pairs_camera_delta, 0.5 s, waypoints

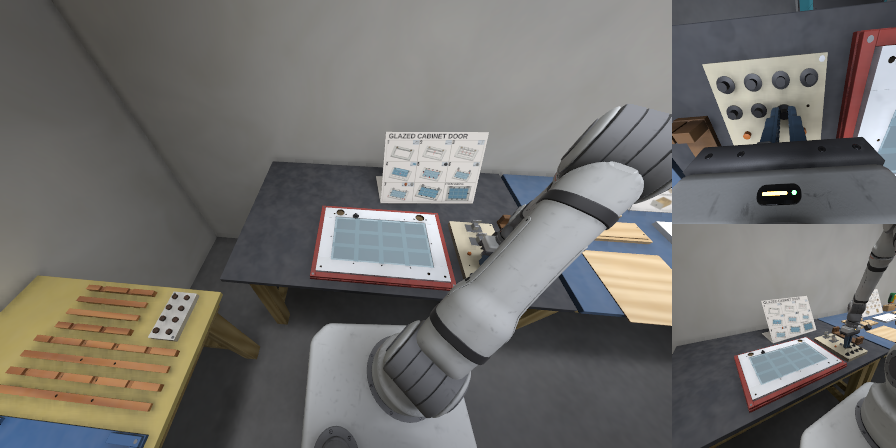R 519 132 775, -1 63 77, -100 -7 5, 12. Base. Camera 738, 0 -63 -78

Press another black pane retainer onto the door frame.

position x=-76 y=-55 z=+11 rotation rx=+0.0 ry=+0.1 rz=+0.0 grip=-12 | base forward=+0 left=+0 turn_left=+0.0
